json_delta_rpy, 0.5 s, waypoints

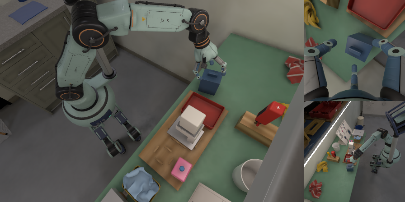R 361 548 163, 40 18 -90, -90 -13 -42, 97, tips 0 -56 147, 49 29 146, -49 28 146. Base. Camera 576 101 722, -44 22 -87, 63 77 -12

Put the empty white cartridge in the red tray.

{"arm": {"position": {"x": -0.7, "y": -59.6, "z": 47.0}, "rotation": {"roll": 13.0, "pitch": 10.1, "yaw": -36.8}, "grip": 0.61, "thumb": {"thumb_x": 0.0, "thumb_y": 3.6, "thumb_z": 0.0}, "index": {"index_x": -5.0, "index_y": -3.0, "index_z": 0.0}, "middle": {"middle_x": 5.0, "middle_y": -3.0, "middle_z": 0.0}}}
